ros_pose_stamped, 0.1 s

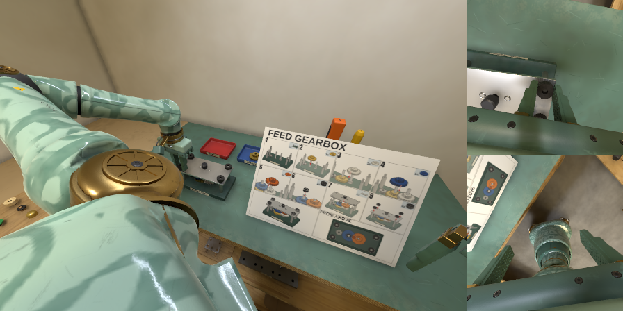R 411 -27 249, 0 0 -100, 0 -100 0, 110. L 179 584 96, 0 0 -100, -58 81 0, 25. Base. Head 62 39. Camera 132 76 523, 37 69 -63, 88 -47 0
right_pose: {position: {x: 0.4109, y: -0.0267, z: 0.2486}, orientation: {x: 1.000, y: 0.000, z: -0.001, w: 0.000}}
right_gripper: {position: 0.1100}
left_pose: {position: {x: 0.1787, y: 0.5839, z: 0.0959}, orientation: {x: -0.305, y: 0.952, z: 0.001, w: 0.000}}
left_gripper: {position: 0.0248}
base: {forward: 0.0000, left: 0.0000, turn_left: 0.000}
head: {pan: 1.082, tilt: 0.677}

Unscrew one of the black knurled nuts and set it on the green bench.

right_pose: {position: {x: 0.4107, y: -0.0264, z: 0.2491}, orientation: {x: 1.000, y: 0.000, z: 0.000, w: 0.000}}
left_pose: {position: {x: 0.1782, y: 0.5845, z: 0.0975}, orientation: {x: -0.541, y: 0.841, z: 0.001, w: 0.000}}
left_gripper: {position: 0.0000}
base: {forward: -0.0001, left: 0.0001, turn_left: 0.000}
